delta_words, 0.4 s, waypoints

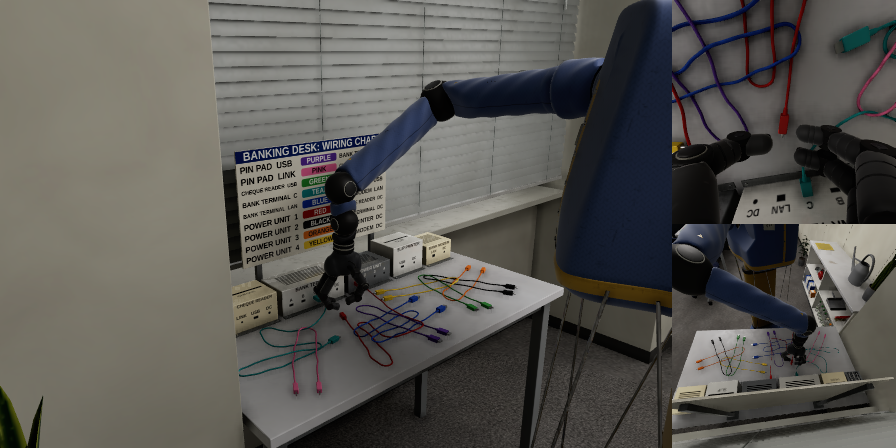R 4 680 1418, -4 99 10, -92 0 -39, 25, tips 0 -25 158, 15 23 160, -15 23 160. Camera 721, -1 29 96, 100 2 0

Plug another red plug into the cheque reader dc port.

R right 6 down 37 near 17 cw 2 open 1t500500500i500500500m500500500
